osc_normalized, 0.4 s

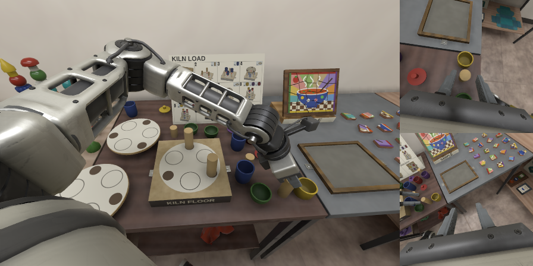R 371 -367 292, 61 19 -77, 30 -95 0, 44. L 439 -37 109, 30 -53 -80, -87 -50 0, 46. Base. Head 32 43. Camera 111 44 472, 63 39 -68, 53 -85 0

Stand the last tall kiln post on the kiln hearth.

[0.000, 0.000, 0.000, 0.000, 0.000, 0.000, 0.20, 0.016, -0.015, -0.081, 0.000, 0.000, 0.000, 0.17, 0.000, 0.000, 0.000, 0.000, 0.000]
